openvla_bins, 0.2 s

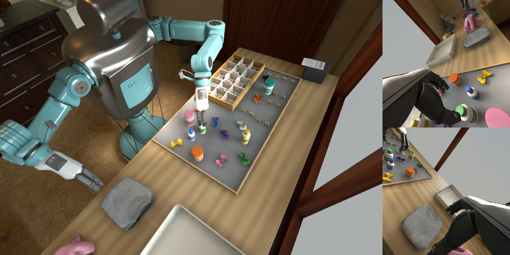R -339 161 593, 7 59 81, 90 32 -31, 96, tips 15 -12 123, 21 106 124, 4 106 125. L 41 -46 800, 6 59 81, -4 -81 59, 59, tips 15 -10 125, 21 -83 126, 4 -84 125. Base. Camera 763, -7 -59 -81

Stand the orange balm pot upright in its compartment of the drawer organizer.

128 128 128 128 128 128 255 128 128 128 128 128 128 128 128 128 122 163 110 126 111 104 156 128 128 128 128 128 128 128 128 128 128 128 128
